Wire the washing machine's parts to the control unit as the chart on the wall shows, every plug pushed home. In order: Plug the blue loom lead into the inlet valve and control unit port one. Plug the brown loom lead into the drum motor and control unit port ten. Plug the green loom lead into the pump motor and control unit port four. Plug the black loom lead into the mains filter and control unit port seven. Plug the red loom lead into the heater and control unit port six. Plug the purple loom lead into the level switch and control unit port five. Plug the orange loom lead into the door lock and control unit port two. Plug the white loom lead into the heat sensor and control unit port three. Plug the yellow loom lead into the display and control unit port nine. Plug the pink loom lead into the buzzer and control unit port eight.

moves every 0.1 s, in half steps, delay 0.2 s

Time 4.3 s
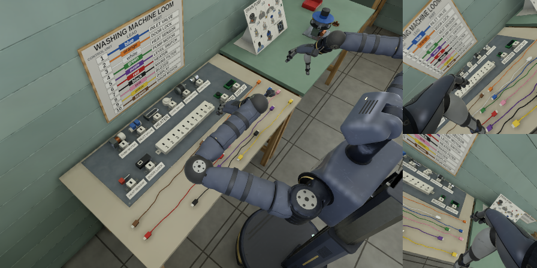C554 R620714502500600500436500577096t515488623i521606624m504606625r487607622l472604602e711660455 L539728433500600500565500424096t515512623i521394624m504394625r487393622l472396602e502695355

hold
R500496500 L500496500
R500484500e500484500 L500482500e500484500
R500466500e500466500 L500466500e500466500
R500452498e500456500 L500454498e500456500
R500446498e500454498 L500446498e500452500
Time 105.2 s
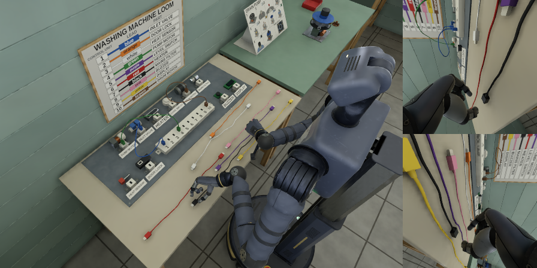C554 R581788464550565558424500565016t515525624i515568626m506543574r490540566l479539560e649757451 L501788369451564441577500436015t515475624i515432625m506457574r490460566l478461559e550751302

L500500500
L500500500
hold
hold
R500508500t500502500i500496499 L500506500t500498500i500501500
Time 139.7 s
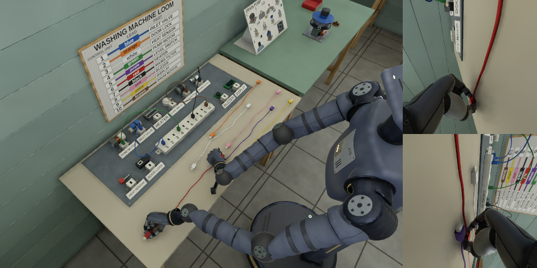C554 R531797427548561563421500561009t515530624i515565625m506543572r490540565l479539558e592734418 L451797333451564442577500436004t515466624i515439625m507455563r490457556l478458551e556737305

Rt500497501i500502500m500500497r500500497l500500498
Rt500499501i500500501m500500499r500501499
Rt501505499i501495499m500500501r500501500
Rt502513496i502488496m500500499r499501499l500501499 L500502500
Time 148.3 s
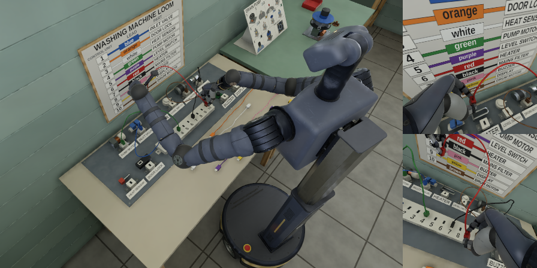C554 R512762486487597478429506570005t515532624i515561625m507545563r490543556l478542551e614735487 L440741482530586541574506434005t515467624i515438625m507455563r490457556l478458551e489731387

R449542490497496512500t501516495i502486495e474474506 L505602497510494486500
R461542499498496510500t502518494i502485495e479478503 L504600499507494489500
R470536503498498508500t503519494i503484494e482482500 L504592499506496493500t501492498i501510497
R480526505t503518494e486486499 L504570501503498495500t501490497i502512496
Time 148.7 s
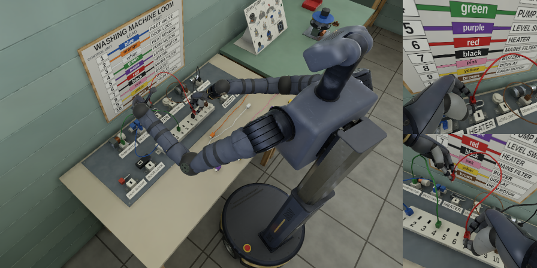C554 R497771480479595475426501567005t514532624i516560624m507545563r490543556l478542551e606729487 L442762481538578550578502438005t515467624i515438625m507455563r490457556l478458551e496739384

R489518503500500502500e490490500 L504544501t501488496i502514495
R495508503t502512496i502489496e496494501 L502520500t502489497i502511496
Rt501507498i500493498 Lt501492498i501508497
hold
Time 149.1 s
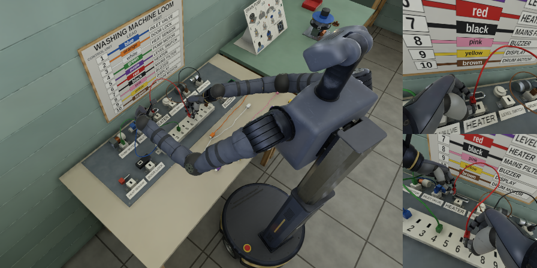C554 R492777480476594474425499566004t515533624i516560625m507545563r490543556l478542551e603726486 L443777481540575553579500439005t514467624i515439625m507455563r490457556l478458551e500742386

Li501508498
L500500500
hold
hold
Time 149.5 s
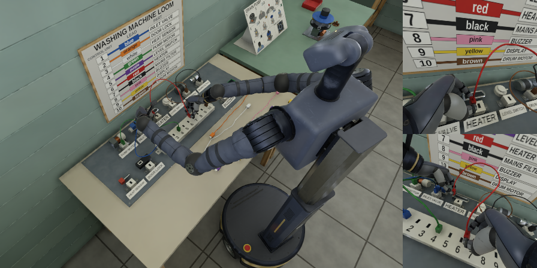C554 R492777480476594474425499566005t515533624i515561625m507545563r490543556l478542551e603726486 L443778481540575552580500439005t515467624i515439625m507455563r490457556l478458551e501743386

hold
hold
hold
hold
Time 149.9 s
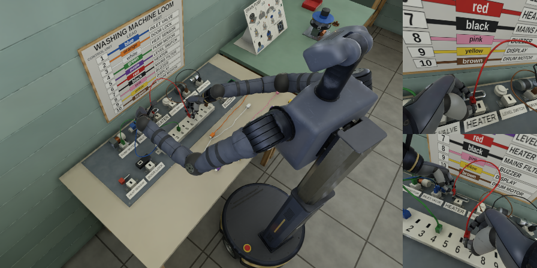C554 R492777480476594474425499566005t515533624i515561625m507545563r490543556l478542551e603726486 L443778481540575552580500439005t515467624i515439625m507455563r490457556l478458551e501743386

hold
hold
R497502497 L505500505
R496504493500500502500e493492502 L509502513500502502500
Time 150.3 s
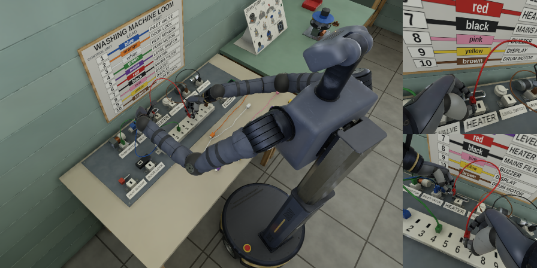C554 R492777480476594474425499566005t515533624i515561625m507545563r490543556l478542551e603726486 L443778481540575552580500439005t515467624i515439625m507455563r490457556l478458551e501743386

R492506490e491490502 L512506519498504501500
R490510491e489492495 L513510522496504501500
R492514490498502500500e487494493 L514512520498504501500
R494514490500502502500e491494496 L511514515
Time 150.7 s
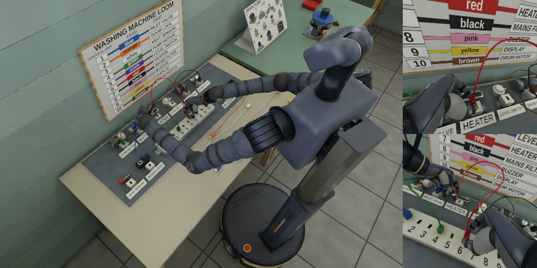C554 R491779479475593474425498566005t515533624i515561625m507545563r490543556l478542551e601724486 L445779484540576551578500438005t515467624i515439625m507455563r490457556l478458551e501743388

R497512495e492494498 L508512510498502500500
R499508498e494494501 L503510505
hold
R500502500
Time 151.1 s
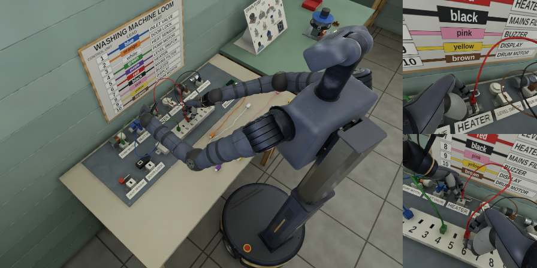C554 R489781478474593474425498567005t515533624i515561625m507545563r490543556l478542551e599723485 L447782487541577549577499436005t515467624i515439625m507455563r490457556l478458551e501742391

hold
hold
L502500500
hold
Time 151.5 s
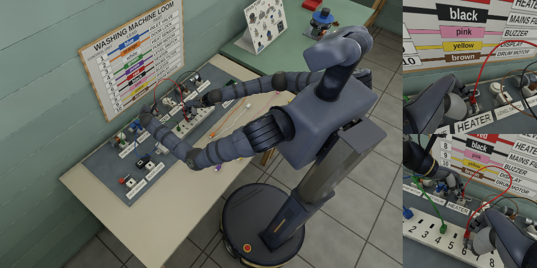C554 R489782478474593474425498567005t515533624i515561625m507545563r490543556l478542551e599722485 L446783487541577549577499436005t515467624i515439625m507455563r490457556l478458551e501742392

hold
hold
hold
hold
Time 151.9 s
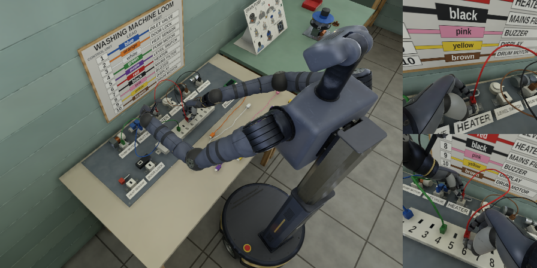C554 R489782478474593474425498567005t515533624i515561625m507545563r490543556l478542551e599723485 L447783487541577549577499436005t515467624i515439625m507455563r490457556l478458551e501742392

hold
hold
hold
hold
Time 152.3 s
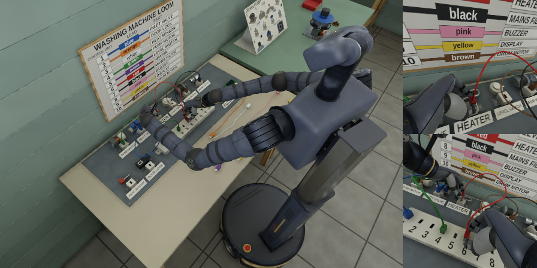C554 R489782478474593474425498567005t515533624i515561625m507545563r490543556l478542551e599723485 L447783487541577549577499436005t515467624i515439625m507455563r490457556l478458551e501742392

hold
hold
hold
hold
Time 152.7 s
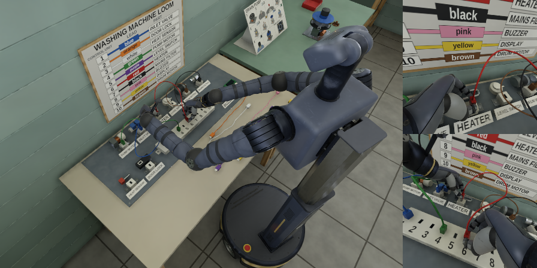C554 R489782478474593474425498567005t515533624i515561625m507545563r490543556l478542551e599723485 L447783487541577549577499436005t515467624i515439625m507455563r490457556l478458551e501742392

hold
R502502500t501509497i501491497 L500502500t501490498i502510497
R502506500500500498500t502512497i502488497 L500504500502500499500t501488497i502513496
R502508500i502488496 L500506500t501488496
R500508500 L500508498500500500500t501487496i502514496
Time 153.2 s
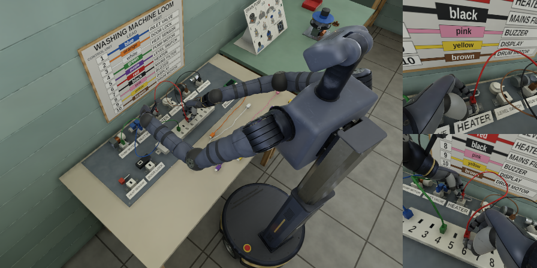C554 R489782478475593474425498567005t515533624i515561625m507545563r490543556l478542551e599723485 L447783487541577549577499436005t515467625i516439625m507455563r490457556l478458551e501742392

R502508500t501513496i502487496 L500508500
R505508503t501514496i502486496
R509508506t502517494i503484494 L502508500t501486496i502515495
R508510508t502520493i503480493 Lt502483494i503518493
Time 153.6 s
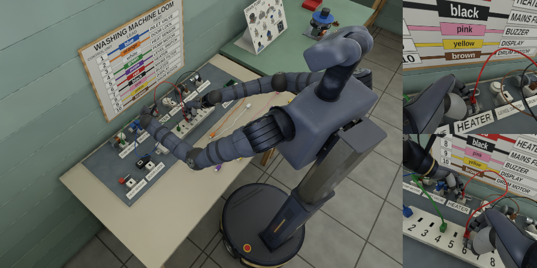C554 R490783478475593474425498566005t515533624i516561625m507545563r490543556l478542551e599723485 L446784487542576549577499436004t515467624i516439626m507455563r490457556l478458551e502742392

R508512508t502522492i504478491 L502510499t502480493i504520492
R508514508t502525490i504475489 L500512498t502477492i504522491
R507516506t502527489i504473488 L502514499t502475490i504525489
R507518506 L502514500t503472488i504527487
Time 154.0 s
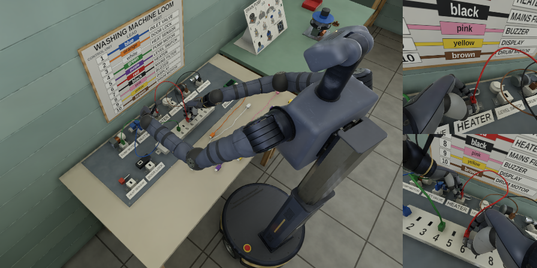C554 R491784479475593474425498566004t516534624i518561625m507545563r490543556l478542551e600723486 L447785487541576550577499436004t515467624i517440625m507455563r490457556l478458551e502742392

L502514500
Lt503473489
hold
hold
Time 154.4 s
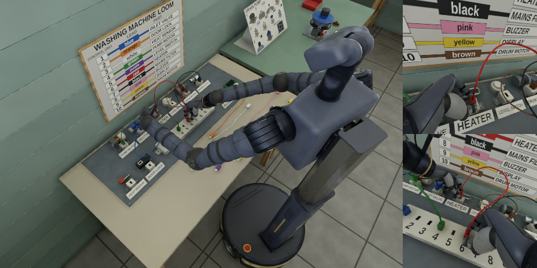C554 R491784479474593474425498566004t515534624i517560625m507545563r490543556l478542551e600724486 L446785487541576550577500436004t515466624i516440625m507455563r490457556l478458551e502742392

hold
hold
hold
hold
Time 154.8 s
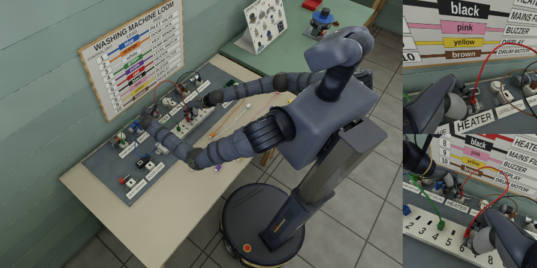C554 R491784479474593474425498566004t515534624i517560625m507545563r490543556l478542551e600724486 L446785487541576550577500436004t515466624i516440625m507455563r490457556l478458551e502742392

R503514505500502498500
R503514505501502496500 L503512503
L503514503
R502514507503500497500 L504518501
R502516507 L504520499
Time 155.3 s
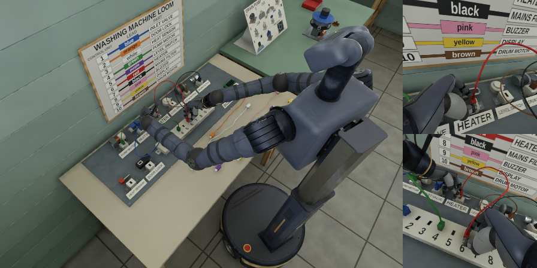C554 R491784479475593475425498567004t515534624i517560625m507545563r490543556l478542551e600724485 L447785487541576550577500436004t515466624i516440625m507455563r490457556l478458551e502742392

R505520505 L504522499
R505522505 L504524499
R505524505 L506526499
R505526505 L506528499
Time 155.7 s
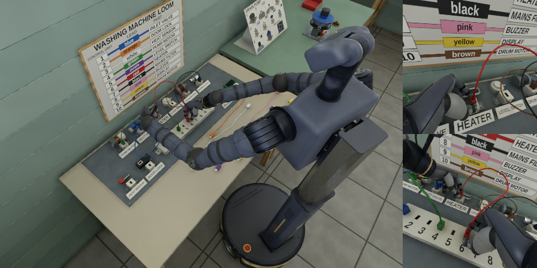C554 R491784479475594476425497566004t516534624i517560625m507545563r490543556l478542551e600724485 L447786487541576550577500437004t516466624i516440625m507455563r490457556l478458551e502743393

R507530506 L506530499
R507532506 L506530499
R506532508
R505530505
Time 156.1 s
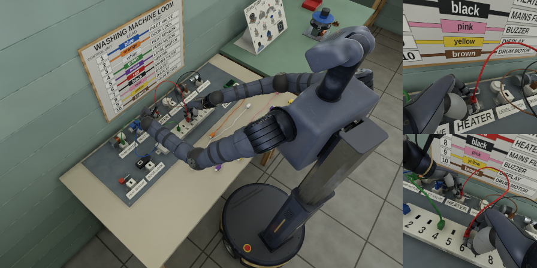C554 R491785479474594476425496566004t516534624i517561625m507545563r490543555l478542551e600724485 L447786487541576551577501437004t516466624i516440625m507455563r490457556l478458551e502743393

hold
hold
hold
R505518503 L504516499t500476490i504525489
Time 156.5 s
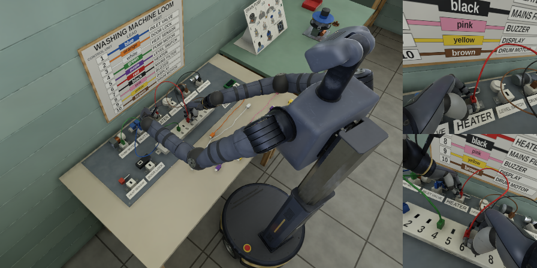C554 R491786479475594477425496566003t516534624i517561625m507545562r490543555l478542551e600724485 L447787487541576551577501437003t516466624i516439625m507455563r490457556l478458551e502743393

R503512503499500498500t502522491i503477490m500500502r500500502l500499501 L502510499498500500500t500489496i502512496
R502508500t500508497i500490496m500499506r500498506 L502506500500500500500t500501500i499500500
R502504500500500500500t500494500i499504500m500500508r500496507l501497505 L502502500t500502500i499498500
Rt500491501i499507500m500500506r500498506l501499505 L500500500500500500500t500503500i499498500
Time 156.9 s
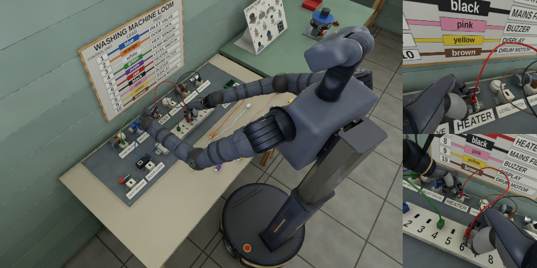C554 R491785479475594476425497566003t516534624i517561625m507544563r490543555l478542551e600724485 L447787487541576550577501437004t516466624i517439625m507455563r490457556l478458551e502743392

Rt500490501i499507500m499500504r500500506l501499504 L500500500t500504500i500497500
R503506503t500494500i499504500m499500504r500500506 Lt500507500i500495500m500501504r500501502l500501501
R503504505t500499500i499501500m499500505r500500507l500500502 L498498500t499505500i499494500m500502507r500502506l500502505
R504492507m500501505r499500506l500500502 L491488494i499498500m499502507r500501505l500501504
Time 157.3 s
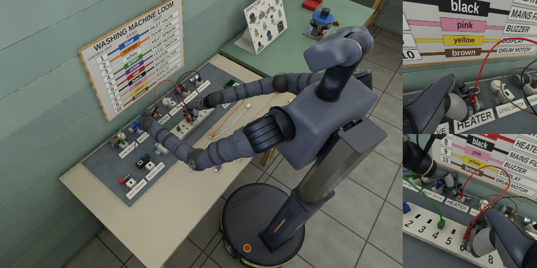C554 R491785478475594477425496566014t515526625i516568625m506544570r490540560l478539556e600724485 L447787486541576551577501437009t516469624i516435626m507455563r490457556l478458551e503743392

R509476513i500499500m500501505r499501506e511486523 L485474484m499500506r500501503l501501506
R516448518m500500502r499502506l500500502e520476538 L475454469m500499505r500500502
R522420520r500502502e526468545 L465434457501500502500m500500502r500500502l501501504
R531408518500500500500m500500498r500500499e529464548 L462420452501500506500m500500502r500500502l500500502
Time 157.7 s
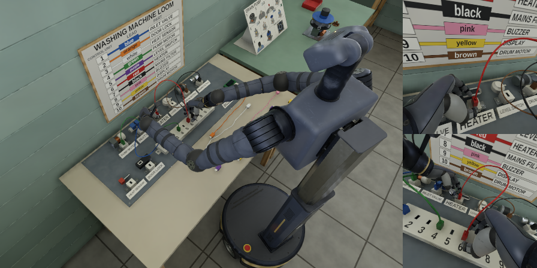C554 R492782480475594477425496566016t515525625i515569625m506544577r490539567l478539559e602723488 L445784485541576551578501437015t515474624i515431626m506457570r490459561l478460556e502743390

R538410511500500498500m500500498r500500498l501500500e530464546 L466414453498500510500r500500502
R550428496501502494500m500500498r500500498e532472539 L473408460496500516500r500500502
R561448478504502493500r500500498e536482531 L482404471495500519500
R574470458503500495500e539496524 L497402479497500522500r500501501
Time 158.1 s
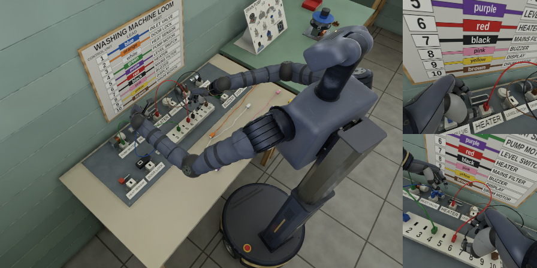C554 R499764483475594477426496567016t515525625i515568625m506544576r490540568l478539560e608716498 L437767475537578551578504437015t515474624i515431626m506457574r490459564l479461559e497739381

R583488446503500495500e541508518 L513402480497500522500r500501501
R592500452504502493500e543510517 L539414476495500521500
R597502466506502493500 L561430469494498523500
R600500487504502493500 L579452463496498524500
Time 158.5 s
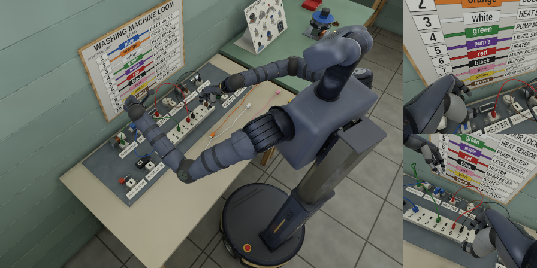C554 R514756476479596480426497568016t515525625i515568625m506544575r490540567l479539560e616715503 L436746469523584548576515437015t515474624i515431626m506457574r490460566l479461560e493735374

R601502506504500493500 L590468460497500522500
R602502522504500493500e584488526 L597482457495500521500
R601502535504502493500e590480526 L599490456495500521500
R599500542504502493500e596478521 L598498460495500521500
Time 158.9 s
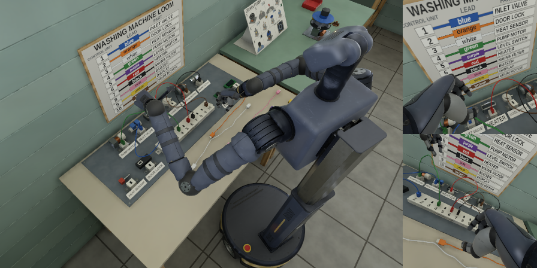C554 R536756473482597484427498569016t515525625i515568625m506544575r490540567l479539560e630716508 L451734462507589546574526438015t515474624i515431626m506457574r490460566l479461560e496737361

R596502544504502493500e600478514 L594500469495500521500e554528466
R595502548504502493500e603472506 L580502491495500521500e544526490
R594502547504500493500 L567504514495500521500e526522512
R590500546504500493500 L551504535495500521500e512522536
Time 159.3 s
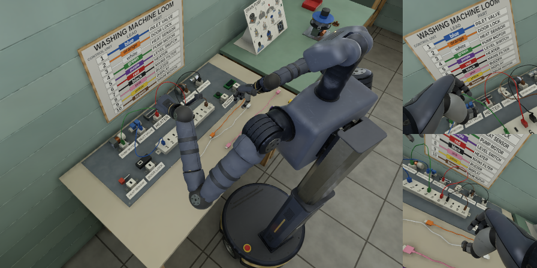C554 R557756481487598488428499570016t515525625i515568625m506544575r490540567l479539560e651711512 L472733453491590543569536437015t515474624i515431626m506457574r490460566l479461560e507742351

R582500542504502493500 L537500544495500519500e504522550
R562500533 L526500537497500514500e502516544
R540500520503500497500 L517502525498500510500e502510527
R519500509 L508502510
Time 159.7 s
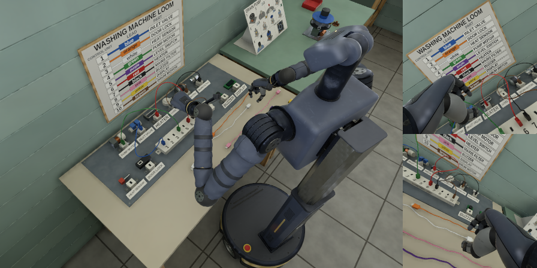C554 R577756491491599491429500570016t515525625i515568625m506544575r490540567l479539560e674704511 L483733459476589539562545436015t515474624i515431626m506457574r490460566l479461560e511747357

hold
hold
hold
B500500501
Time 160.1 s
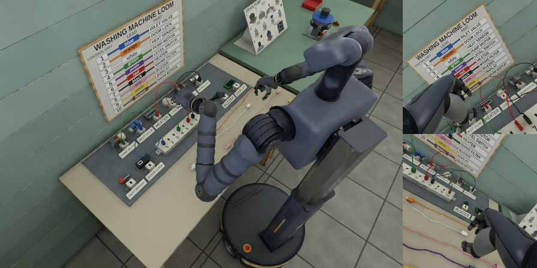C554 R583756494493599492429500570016t515525625i515568625m506544575r490540567l479539560e680702510 L485733462472588538560547436015t515474624i515431626m506457574r490460566l479461560e511748361

B496500510
L500500500 B488500525
L499498496502500500500 B481499543
R500496492 B475499556
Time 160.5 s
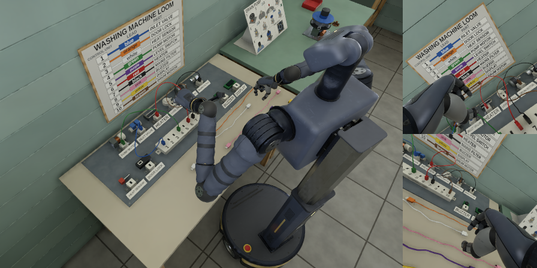C554 R582756494493599492428500570016t515525625i515568625m506544575r490540567l479539560e679702510 L485733461472588538561547436015t515474624i515431626m506457574r490460566l479461560e512748359

L500498492 B471498563
L501500496 B470498565
B472498561
B476499550
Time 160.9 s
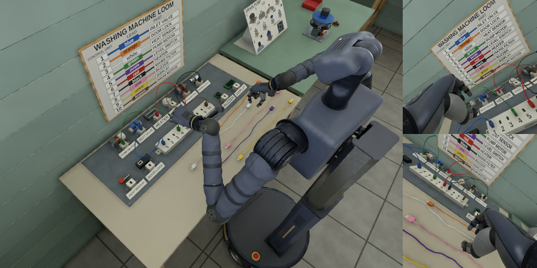C554 R572756479494599491418500558016t515525625i515568625m506544575r490540567l479539560e665702511 L481733431467588534570547447015t515474624i515431626m506457574r490460566l479461560e524748336

B483499536
L499500504 B491500520
L499502506
R499502506 L498502508
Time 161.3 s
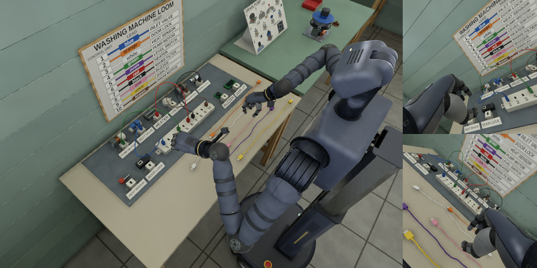C554 R565756463496599491410500544016t515525625i515568625m506544575r490540567l479539560e652702510 L483733401461588529578548458015t515474624i515431626m506457574r490460566l479461560e540748314

hold
hold
hold
hold
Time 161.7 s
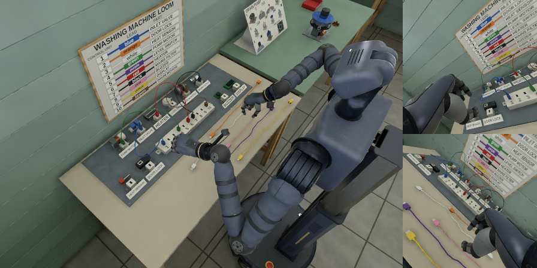C554 R565756463496599490410500543016t515525625i515568625m506544575r490540567l479539560e651702509 L483733401461588528578547459015t515474624i515431626m506457574r490460566l479461560e541748313

hold
hold
R510500511502500499500 L509506506496500501500
R523502524507502496500 L520514513491500502500
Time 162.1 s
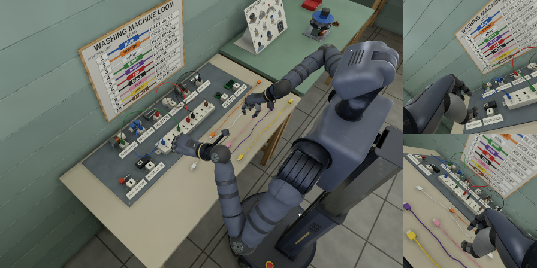C554 R565756463496599491410500543016t515525625i515568625m506544575r490540567l479539560e652702509 L483733400461588528578547459015t515474624i515431626m506457574r490460566l479461560e541748313

R536506546514504491500 L535526525483500502500
R549508563519506488500 L550538533477498503500
R556512573522506485500 L560544533472498506500
R558516574525506483500 L567548529468500505500
